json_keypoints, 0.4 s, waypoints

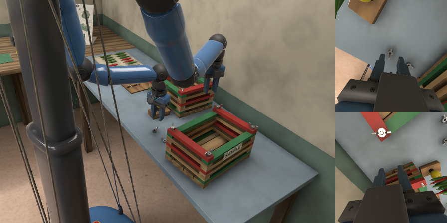R 593 -112 202, -1 0 -100, -86 52 1, 32. L 386 20 85, 0 1 -100, 16 -99 -1, 32. Base. Camera -461 -701 843, 66 52 -55, 65 -76 7
{"right": {"points": [594.1, -111.3, 322.2, 615.4, -125.0, 202.1, 571.0, -98.1, 202.4]}, "left": {"points": [385.7, 19.1, 204.6, 390.3, -5.6, 84.4, 382.0, 45.6, 84.7]}, "base": [0.0, 0.0, 0.000]}

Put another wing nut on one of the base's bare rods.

{"right": {"points": [594.4, -111.4, 322.0, 615.7, -125.0, 201.8, 571.3, -98.1, 202.1]}, "left": {"points": [373.0, 19.4, 158.4, 377.2, -6.5, 38.5, 369.6, 44.8, 38.3]}, "base": [-0.2, -0.1, 0.000]}
